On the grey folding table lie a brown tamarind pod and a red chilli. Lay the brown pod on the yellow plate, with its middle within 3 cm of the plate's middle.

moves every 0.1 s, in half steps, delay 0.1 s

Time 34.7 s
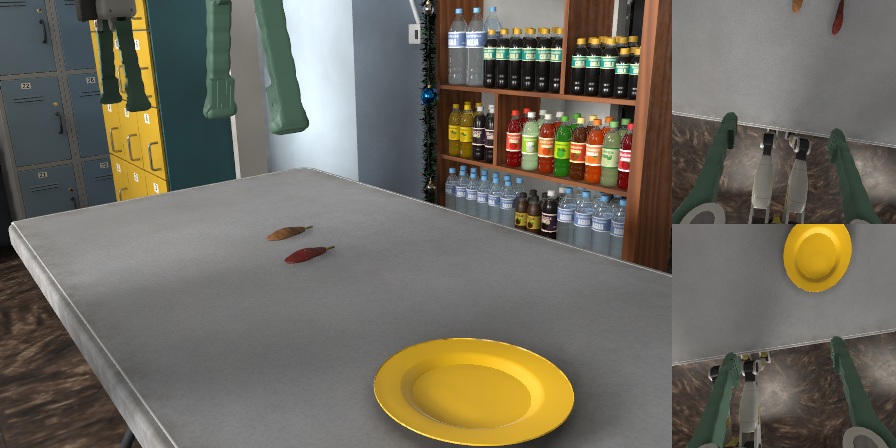C518 R476523399500600500554500416124e448430332 L417529497500600500554500416124e356424534

hold
Re494492502
Re485480507
Re478472509
Re476470512
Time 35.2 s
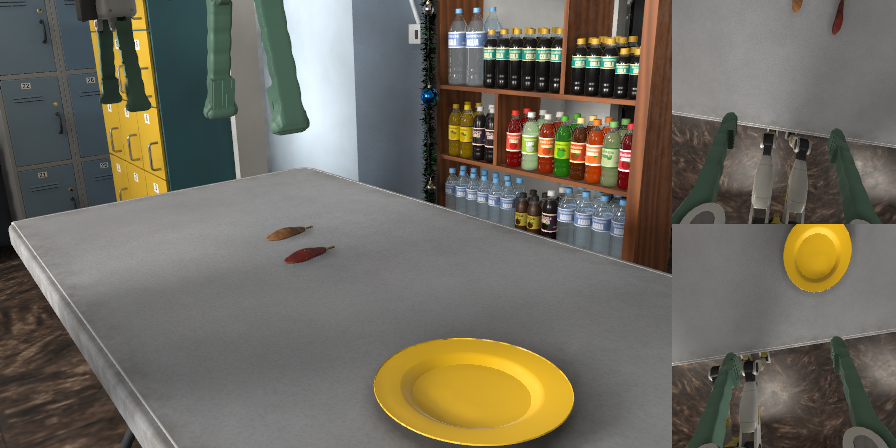C518 R476523399500600500554500416124e447428333 L417529497500600500554500416124e356424534

Re476472512
Re476472512
R503502489505496494500 L488500510500498500500e493506517
R507502475508492487500 L473500521500496500500e483516539
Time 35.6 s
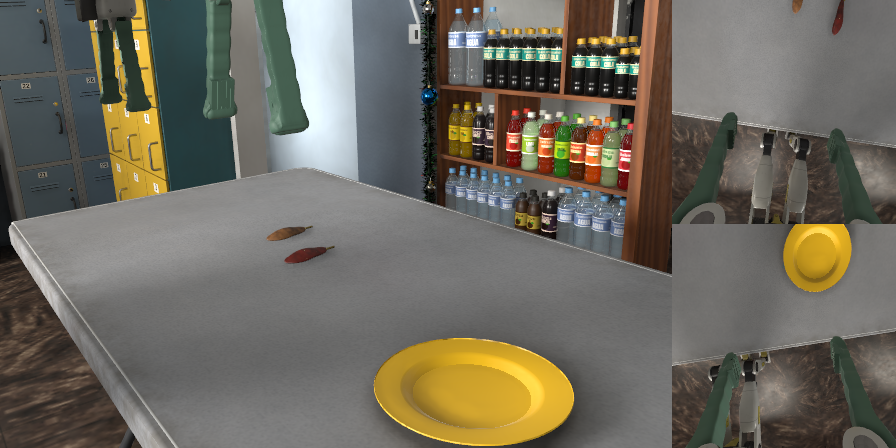C518 R476523399501600500554500416124e442421336 L417529497500600500554500416124e356424534

R509504462515488481500 L454500533500490500500e472530563
R513504454518486476500 L437498547500484500500e453528571
R513506454519484475500e468560384 L429500556500480500500e436514564
R512506457519482475500 L428500558501478502500
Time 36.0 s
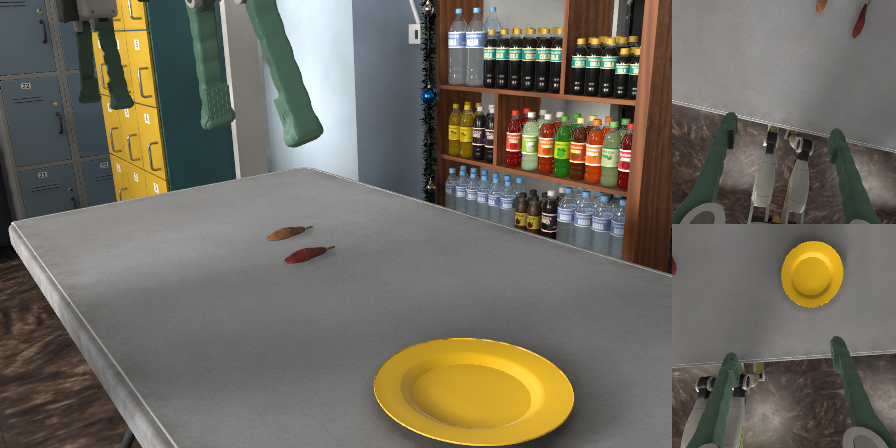C518 R478524390516598513562500422124e437427318 L406529506501600500562499422124e349430547

R510506465519486479500 L438500549501480502500
R511506476514490485500 L451500536501484502500
R510506478510490486500 L458500532501486502500
R507506483511492488500 L463502530501488502500
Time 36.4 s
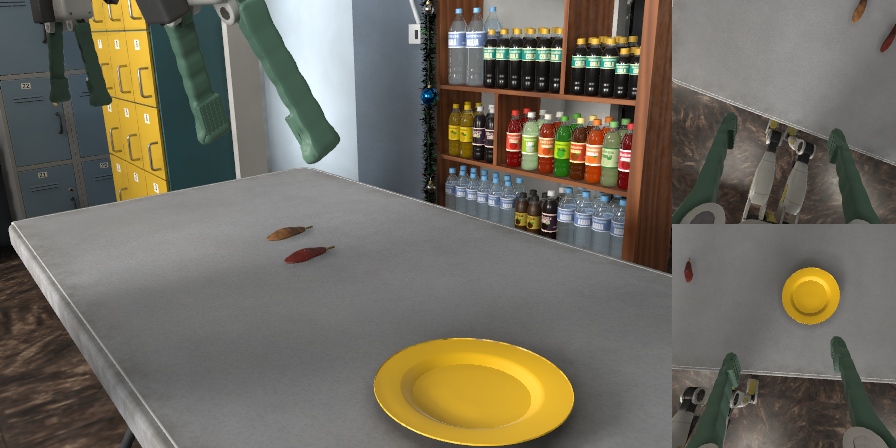C518 R480525383528592528570501429124e431446296 L393528516501600500573499431124e336431557

R505504488508494491500 L473500521
R504504492505496494500 L483500514500496500500
R505504494503496495500 L488500510500496500500
R502504493503498497500e496536487 L488500510501496502500
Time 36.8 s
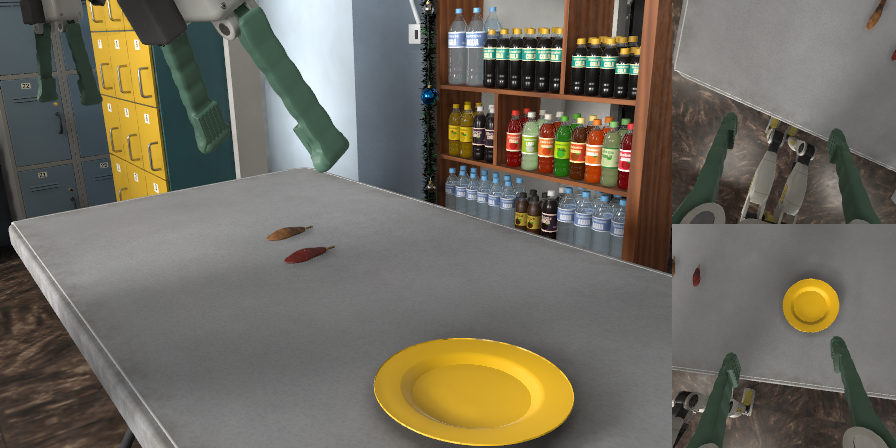C518 R481526381532588535574500433124e431464287 L387529521501600500576499435124e328433562

R502502493505498496500e490530487 L487500510
R503502495505496494500e488522487 L487500510500498500500
R501502497505494494500 L487500510500496500500
R501504497505496494500e472498484 L485500513
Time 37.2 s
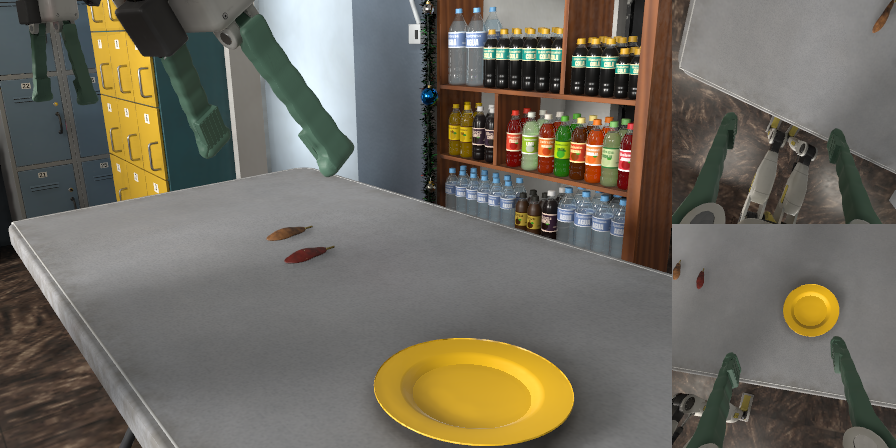C518 R482526380534585540576500435124e429472284 L385529523500600500578500437124e325433563

R503506497506494494500 L485500511500496500500
R507510502514490491500e436468476 L485500511e485512513
R508512504517488488496e423458476 L483500514500498500500e487514512
R510518524521486485500e453480485 L487500510e487508506
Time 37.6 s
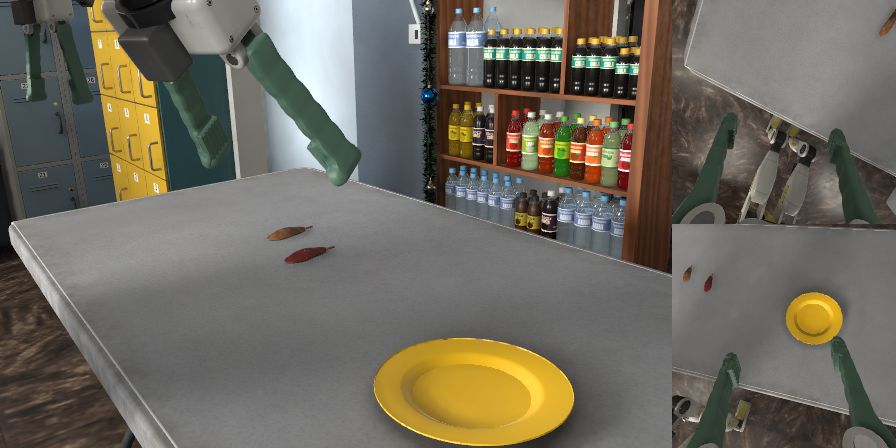C518 R483528380536580548580500440124e419468280 L381529526500600500579500439124e322435565

R512528557522486485490 Le496502501
R512534584519488488500
R508536600511494495494
R503532597505498496500
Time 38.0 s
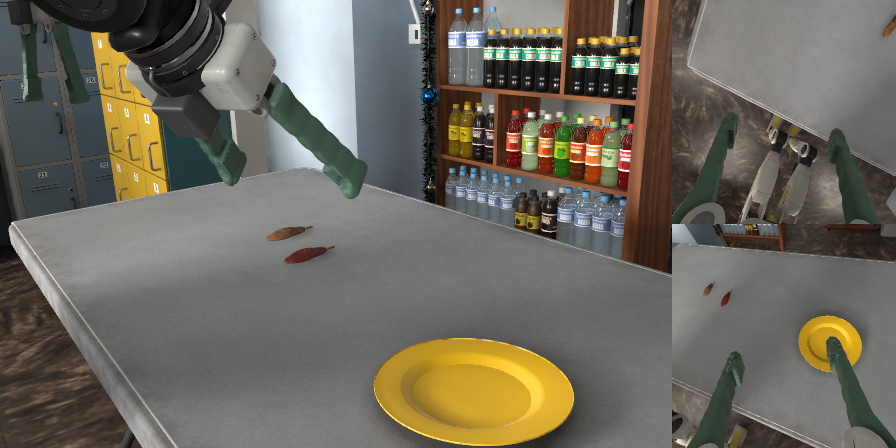C518 R485535394538569562585500448112e419470279 L380529527500600500579500439124e320436567

R501524585
R500520575502502499494
R500522575501504502500
R501522577498506501500
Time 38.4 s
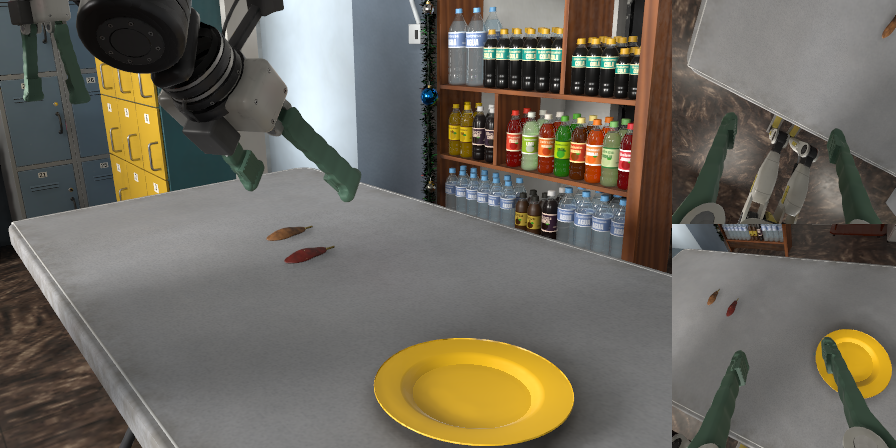C518 R486540412539568563585500447102e440489289 L380529527500600500579500439124e320436566

R502522581498506501494e582564594
R501524592498506501500e579536607
R499524603498508501494e580518628
R498528607496510501500e574504638
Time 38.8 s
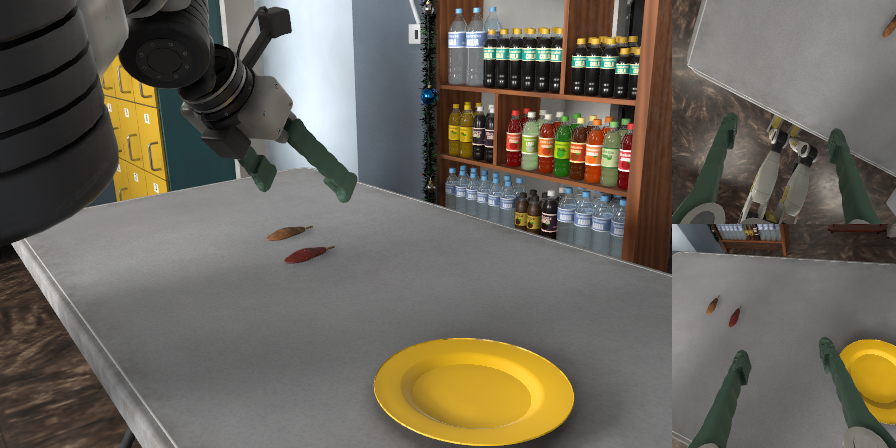C518 R487546432541569560583501444093e458503310 L380528527500600500579500439124e320436566

R497530606496510501494e560502640
R497530606496510501500e549490638
R495530604497510503494e536474635
R495528604497510503500e524466637
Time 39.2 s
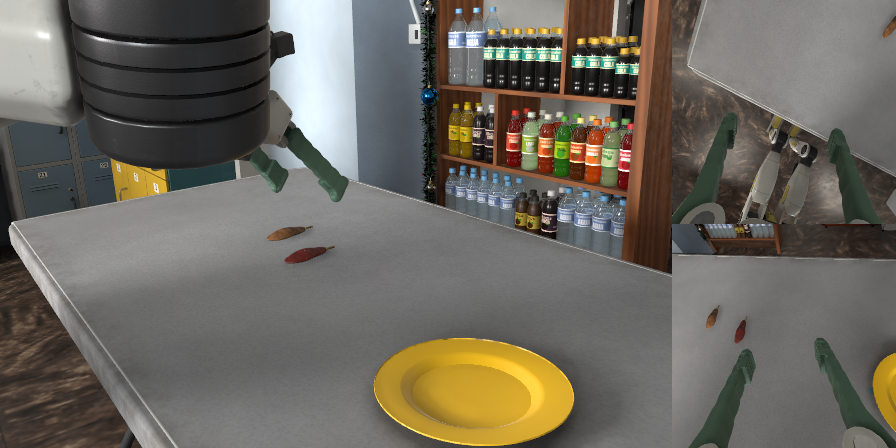C518 R487552456544571555578500438081e473504340 L380529527500600500579500439124e320436566

R495530604497512503494e514476634
R495532604497512503500e502490634
R493534605495512504494
R490536604495512504500
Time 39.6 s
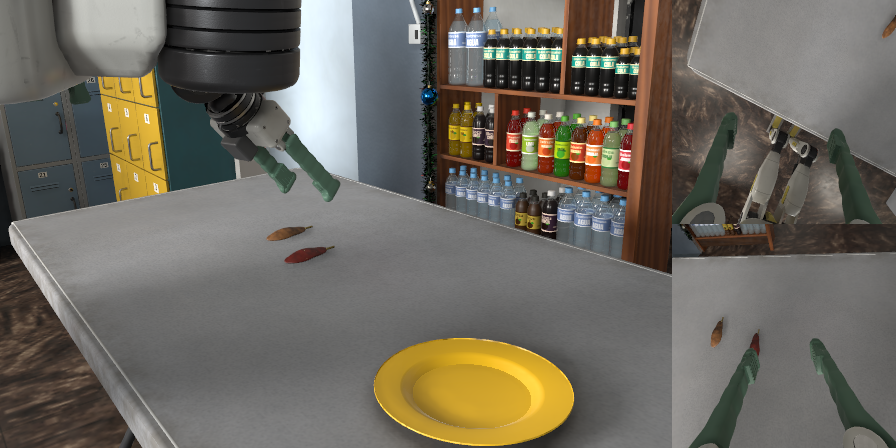C518 R486559480547574549572500431069e477498370 L380529527500600500579500439124e320436566

R486538603497512505494 L500500500
R485540601497512505500e461516617
R485538595497512505500e457512605
R489524558499508503500e469524562
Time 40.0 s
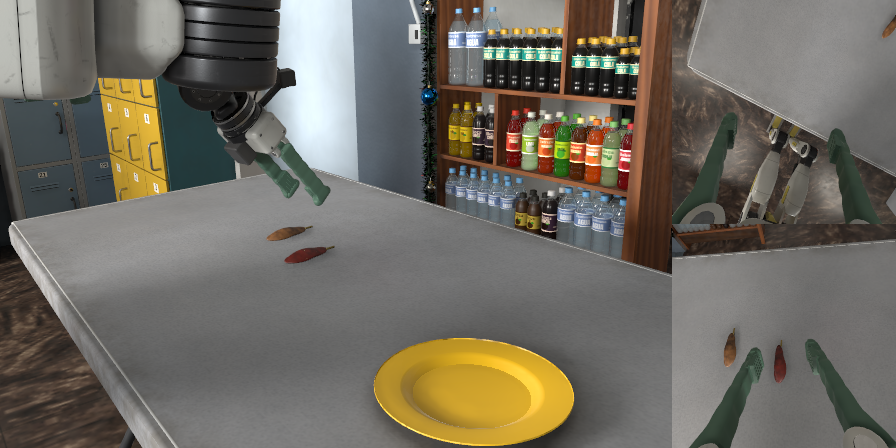C518 R484567502549577542566499425060e471501399 L380529527500600500579500439124e320436566

R495510516e488538514
Re498540492
Re496542493
Re492542496
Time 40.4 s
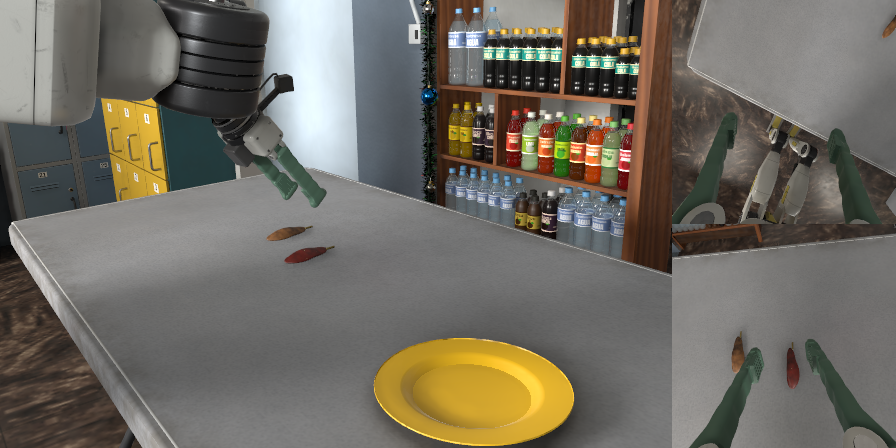C518 R483569507549577540564500423060e466507407 L380529527500600500579500439124e320436567

R499508511500502500496
R491524547499506503500
R481540581497512505500
R475548594497514505500
